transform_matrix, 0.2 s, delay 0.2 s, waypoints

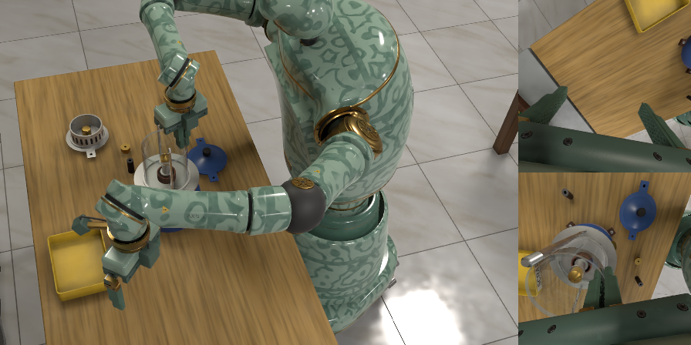R 441 33 207, 0 -1 -100, -93 -38 1, 3. L 606 419 289, -1 -1 -100, -66 -75 2, 110. Base. Camera 636 1118 1361, -22 -62 -75, -96 28 5
right matrix: 0.377 -0.926 -0.005 0.441 -0.926 -0.377 -0.008 0.033 0.006 0.008 -1.000 0.207; gripper: 0.003
left matrix: 0.753 -0.658 -0.008 0.606 -0.658 -0.753 -0.014 0.419 0.003 0.016 -1.000 0.289; gripper: 0.110
base: 0.000 0.000 0.000

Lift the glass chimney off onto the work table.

right matrix: 0.384 -0.923 -0.006 0.441 -0.923 -0.384 -0.007 0.033 0.004 0.008 -1.000 0.213; gripper: 0.000
left matrix: 0.753 -0.658 -0.009 0.607 -0.658 -0.753 -0.013 0.418 0.002 0.016 -1.000 0.288
